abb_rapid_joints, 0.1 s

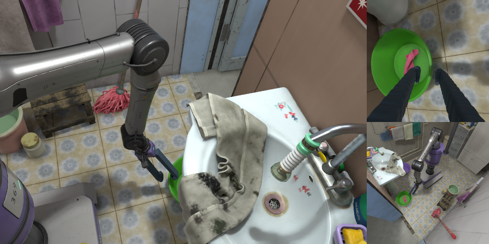R joints -24 98 94 27 -32 -75, 649 166 168, 36 -10 -93, -89 26 -38, 46. Torso joints 85. Camera 403 -392 1580, 25 50 -83, 95 -30 10
MoveAbsJ [-23.9,97.9,94.0,26.9,-32.3,-75.0], vmax, fine, tool0;
g_MoveTo 46.5;
Set_torso [84.7];

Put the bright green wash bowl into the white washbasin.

MoveAbsJ [-23.7,97.8,93.9,26.8,-31.8,-75.2], vmax, fine, tool0;
